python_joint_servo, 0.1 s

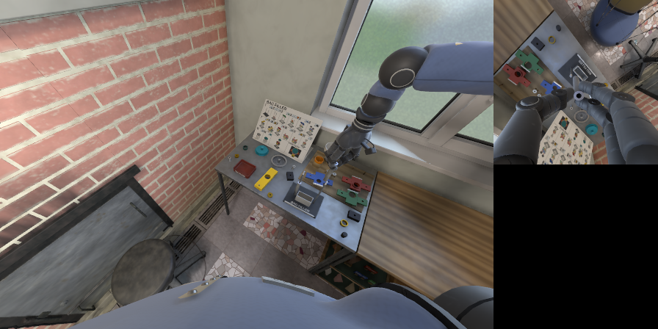R joints 119 60 -121 128 -75 9 52, 585 -349 1147, -1 4 -100, -23 97 4, 3, tips 0 -13 176, 15 14 178, -15 11 177. Torso joints 858. Base. Head 2 50. Camera 133 -6 1669, 64 3 -77, 4 -100 -1
arm.servo_j([2.077, 1.046, -2.110, 2.235, -1.317, 0.154, 0.905])
arm.gripper.move(0.003)
arm.move_thumb(0.000, -0.013, 0.176)
arm.move_index(0.015, 0.014, 0.178)
arm.move_middle(-0.015, 0.011, 0.177)
torso.move(0.858)
base.move(0.000, 0.000, 0.000)
head.move(0.036, 0.873)

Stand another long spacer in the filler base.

arm.servo_j([2.078, 1.055, -2.112, 2.229, -1.320, 0.153, 0.890])
arm.gripper.move(0.000)
arm.move_thumb(0.000, -0.004, 0.172)
arm.move_index(0.015, 0.006, 0.175)
arm.move_middle(-0.015, 0.004, 0.175)
